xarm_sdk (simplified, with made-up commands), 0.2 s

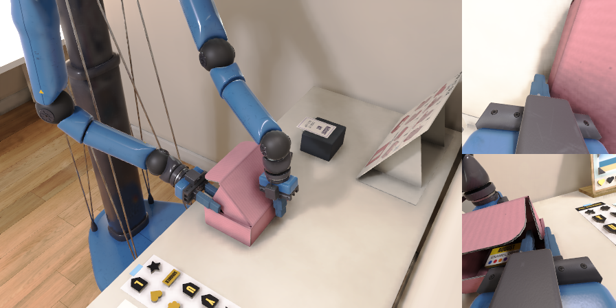R 499 -98 94, 99 4 -15, 3 -100 -5, 23. L 618 25 42, 15 1 -99, -99 -7 -15, 0. Base. Camera 1028 -712 937, -48 60 -64, 78 62 0
right.set_servo_cartesian([499.0, -97.6, 93.9, -160.8, -80.6, -17.2])
right.set_gripper_position(212)
left.set_servo_cartesian([618.2, 25.2, 41.7, -171.4, 0.0, -85.9])
left.set_gripper_position(0)
base.move(0.0, 0.0, 0.0)

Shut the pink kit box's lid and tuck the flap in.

right.set_servo_cartesian([463.1, -99.2, 100.1, -160.6, -80.7, -17.4])
left.set_servo_cartesian([617.3, 25.3, 40.7, -171.2, 0.1, -86.0])
left.set_gripper_position(4)
base.move(-0.1, -0.1, 0.0)
